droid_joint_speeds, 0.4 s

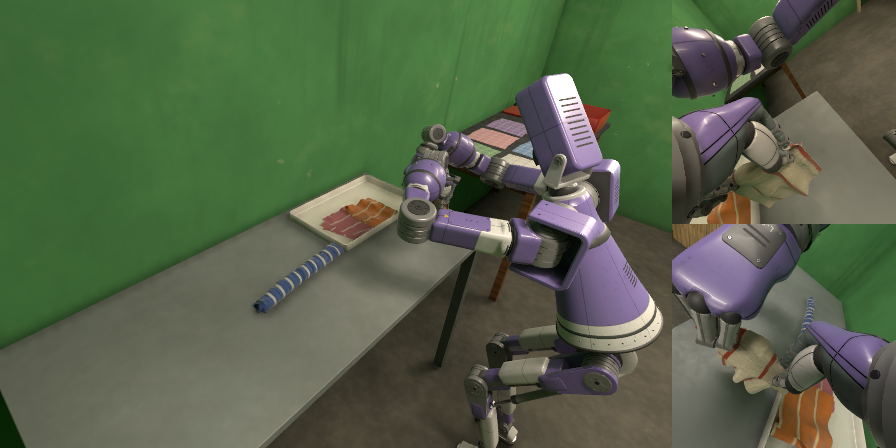R joints 101 22 -45 78 89 -94 -41, 557 -39 993, -1 0 -100, -1 100 0, 2, tips 17 34 125, 20 53 126, 2 49 126, -13 47 122. L joints 121 32 -81 107 103 -63 -16, 440 -40 994, -1 0 -100, -1 100 0, 0, tips 15 -33 124, 21 -47 125, 2 -47 125, -13 -47 122. Torso joints 375. Base. Camera -25 1142 1702, 52 -65 -56, -76 -65 5

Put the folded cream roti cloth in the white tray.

[0.07, -0.10, -0.02, -0.03, -0.02, 0.01, 0.07, 1.00, 0.000, 0.000, 0.000, 0.000, 0.000, 0.000, 0.000, 0.000, 0.000, 0.000, 0.000, 0.000, 0.07, 0.13, 0.01, 0.04, 0.12, -0.04, -0.08, 1.00, 0.000, 0.000, 0.000, 0.000, 0.000, 0.000, 0.000, 0.000, 0.000, 0.000, 0.000, 0.000, 0.000, 0.000, 0.000, 0.000]
